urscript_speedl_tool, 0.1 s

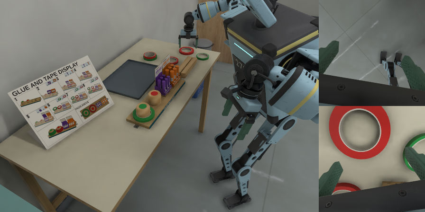R 193 767 1615, 3 100 2, 99 -2 -17, 110. L 231 547 559, -19 98 -7, -18 3 98, 110. Base. Camera 833, -2 64 77, 100 3 0

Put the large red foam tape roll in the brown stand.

speedl(in_tool([0.005, -0.017, -0.007, 0.00, 0.00, 0.00]), a=5) # right
rq_move(0) # right
speedl(in_tool([0.000, 0.000, 0.000, 0.00, 0.00, 0.00]), a=5) # left
rq_move(1) # left
set_base([0.000, 0.000, 0.00])
